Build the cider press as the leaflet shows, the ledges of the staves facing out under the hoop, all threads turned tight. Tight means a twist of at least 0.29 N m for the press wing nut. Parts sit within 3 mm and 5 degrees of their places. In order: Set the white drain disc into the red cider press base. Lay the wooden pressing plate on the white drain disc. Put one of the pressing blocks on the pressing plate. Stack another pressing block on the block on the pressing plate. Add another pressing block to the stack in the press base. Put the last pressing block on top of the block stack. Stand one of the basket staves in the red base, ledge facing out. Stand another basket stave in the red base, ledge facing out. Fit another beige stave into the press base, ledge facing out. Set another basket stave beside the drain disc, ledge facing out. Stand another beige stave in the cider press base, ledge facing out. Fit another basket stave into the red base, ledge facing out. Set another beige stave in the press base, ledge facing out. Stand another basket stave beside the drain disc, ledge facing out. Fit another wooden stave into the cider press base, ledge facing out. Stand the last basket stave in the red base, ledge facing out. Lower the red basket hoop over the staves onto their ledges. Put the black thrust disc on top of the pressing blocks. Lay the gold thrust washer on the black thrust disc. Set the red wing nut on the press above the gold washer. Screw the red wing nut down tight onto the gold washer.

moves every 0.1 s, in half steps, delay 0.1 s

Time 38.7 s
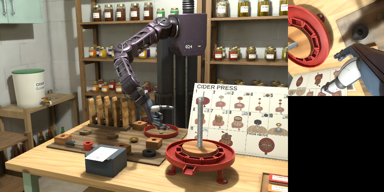C512 R522586552597524502476597489070t513497605i520579607m505580606r492534555l482533550e476526618

R489508543490432527500t500501500i500503499m500499500e515484481
R489508543485434523500i500499499e504480486
R490508544481434521500e496484495
R489508546480432520500i500497500m500501500
R491508547479434517500t500504500i500499500m500499499
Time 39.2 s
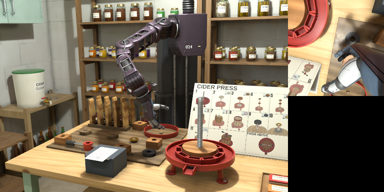C512 R518589564574546548470587462069t513499605i520582605m505579606r492534555l482533550e478522614

R493508548477432514500t499500500i500498500m500501500
R493508548476434511500t500499500
R492508549476434508500i500499500m500501500
R489510553475434505500
R489510553474434500500
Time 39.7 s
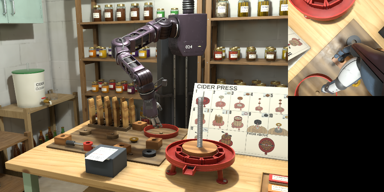C512 R514592576534565568493574433068t512499604i520580605m505580605r492534555l482533550e473519617

R489510553476434496500
R489508553476432494500
R488510554477432492500
R488510554479434489500
R488510554483434486500
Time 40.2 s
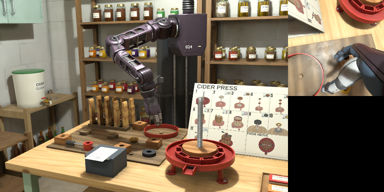C512 R510595588500578563534559427068t513499604i520580606m505580605r492534555l482533550e465517625

R488510554484434485500
R488512554486434481500
R487512556487432480500
R486512555491432480500
R484512554494432480500
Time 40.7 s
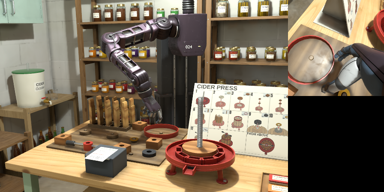C512 R505598602480588543581540457068t513499604i520580606m505580605r492534555l482533550e459514633

R484512554498432477500
R484512554500432478500e497496505
R484512554504432479500
R486512555506430480500
R484514557508430481500
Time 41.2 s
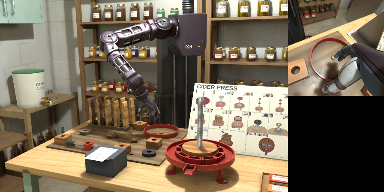C512 R501602615476593529597522510068t513499604i520580606m505580605r492534555l482533550e457513635

R484514554509432482500
R484514554513432484500
R485516552513430487500
R487524549514436490500
R488534540513448492500
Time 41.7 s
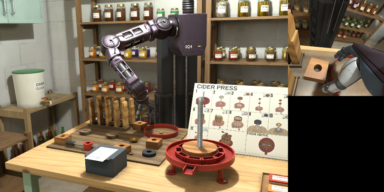C512 R496606628474594522576506565068t513499604i520580606m505580605r492534555l482533550e459517634

R491532528509464494500
R497518515
hold
hold
hold
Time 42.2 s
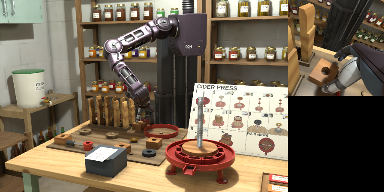C512 R495611633473594521561500580068t513499604i520580606m505580605r492534555l482533550e461522633

R501498498500500500500
hold
R500508500
R500522500
R501532503
R502534501
